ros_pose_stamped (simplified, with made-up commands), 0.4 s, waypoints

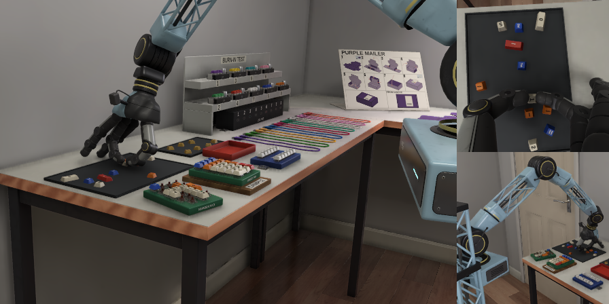R 789 -196 10, 14 34 -93, 92 -39 0, 10, tips 0 -19 158, 30 111 167, 0 15 160, -30 122 159. Camera 285 900 340, 21 -95 -24, -97 -23 4
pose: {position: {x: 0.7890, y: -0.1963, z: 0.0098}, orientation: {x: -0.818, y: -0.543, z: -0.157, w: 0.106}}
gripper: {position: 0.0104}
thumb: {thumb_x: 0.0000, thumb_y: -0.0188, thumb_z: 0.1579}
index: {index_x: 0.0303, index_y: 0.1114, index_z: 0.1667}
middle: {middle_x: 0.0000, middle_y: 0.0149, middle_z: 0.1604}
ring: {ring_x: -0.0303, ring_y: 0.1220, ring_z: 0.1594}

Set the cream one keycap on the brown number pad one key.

pose: {position: {x: 0.7878, y: -0.1949, z: 0.0224}, orientation: {x: -0.818, y: -0.542, z: -0.152, w: 0.118}}
gripper: {position: 0.0000}
thumb: {thumb_x: 0.0000, thumb_y: -0.0167, thumb_z: 0.1578}
index: {index_x: 0.0303, index_y: 0.1121, index_z: 0.1663}
middle: {middle_x: 0.0000, middle_y: 0.0114, middle_z: 0.1588}
ring: {ring_x: -0.0303, ring_y: 0.1163, ring_z: 0.1641}
